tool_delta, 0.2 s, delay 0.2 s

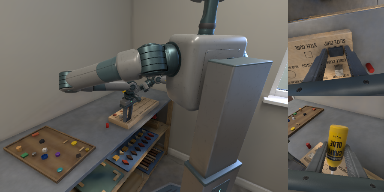R -111 452 1041, -85 49 -19, -6 27 96, 42. L -106 563 886, -10 99 6, -54 -1 -84, 45. Base. Camera 614, 1 40 92, 100 -2 0

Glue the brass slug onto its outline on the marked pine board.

R500500500500500500496 L496507468500500499500
